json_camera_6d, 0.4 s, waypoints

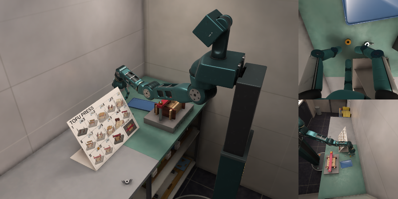R -198 -9 1716, 1 85 52, 47 46 -76, 40, tips 0 -28 152, 24 14 152, -24 14 152. Base. Camera 1001, -1 -85 -53
{"arm": {"position": [-0.198, -0.009, 1.716], "rotation": [0.885, -0.251, 0.393, 0.466, 0.460, -0.755], "gripper": 0.040, "thumb": [0.000, -0.028, 0.152], "index": [0.024, 0.014, 0.152], "middle": [-0.024, 0.014, 0.152]}, "base": [0.000, 0.000, 0.000]}

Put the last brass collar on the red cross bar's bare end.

{"arm": {"position": [-0.198, 0.033, 1.742], "rotation": [0.885, -0.251, 0.393, 0.466, 0.460, -0.756], "gripper": 0.039, "thumb": [0.000, -0.029, 0.153], "index": [0.024, 0.013, 0.152], "middle": [-0.025, 0.014, 0.152]}, "base": [0.000, 0.000, 0.000]}
